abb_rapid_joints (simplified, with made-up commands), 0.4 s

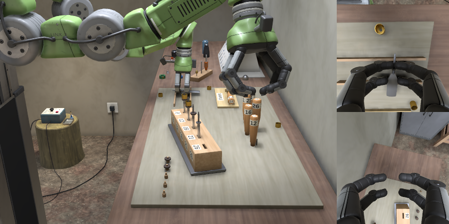R joints -4 9 69 41 95 146 -82, 592 -268 271, 11 -41 -91, -96 -26 0, 23, tips 18 -19 130, 18 19 131, -18 19 131, -18 -20 131. L joints 38 7 26 67 132 128 4, 419 477 21, -6 0 -100, 3 100 0, 0, tips 18 10 130, 18 -6 131, -18 -17 130, -18 17 130. Torso joints 800. Base. Camera 472 -993 535, -7 92 -38, 100 6 -3
T_ROB_R: MoveAbsJ [-3.6,9.4,69.1,41.0,95.1,145.9,-81.7], v10, fine, tool0;
T_ROB_R: g_MoveTo 22.6;
T_ROB_R: Set_thumb [18.4,-19.3,130.5];
T_ROB_R: Set_index [18.4,19.4,130.7];
T_ROB_R: Set_middle [-18.4,19.3,130.5];
T_ROB_R: Set_ring [-18.4,-19.8,130.8];
T_ROB_L: MoveAbsJ [38.5,6.8,25.8,67.2,132.2,128.0,3.7], v10, fine, tool0;
T_ROB_L: g_MoveTo 0.0;
T_ROB_L: Set_thumb [18.4,9.9,130.4];
T_ROB_L: Set_index [18.4,-5.7,130.8];
T_ROB_L: Set_middle [-18.4,-17.2,130.0];
T_ROB_L: Set_ring [-18.4,17.3,130.2];
Set_torso [800.0];
Set_base [0.0,0.0,0.0];

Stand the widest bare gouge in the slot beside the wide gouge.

T_ROB_R: MoveAbsJ [-3.6,9.3,69.2,41.0,95.1,145.9,-81.7], v10, fine, tool0;
T_ROB_R: g_MoveTo 22.3;
T_ROB_R: Set_thumb [18.4,-19.1,130.5];
T_ROB_R: Set_index [18.4,19.1,130.5];
T_ROB_R: Set_middle [-18.4,18.8,130.5];
T_ROB_R: Set_ring [-18.4,-19.2,130.7];
T_ROB_L: MoveAbsJ [38.4,6.1,27.4,67.6,130.6,130.4,2.1], v30, fine, tool0;
T_ROB_L: Set_thumb [18.4,5.4,127.4];
T_ROB_L: Set_index [18.4,1.8,125.8];
T_ROB_L: Set_middle [-18.4,-8.5,126.1];
T_ROB_L: Set_ring [-18.4,8.8,126.2];
Set_base [-0.1,0.0,0.0];
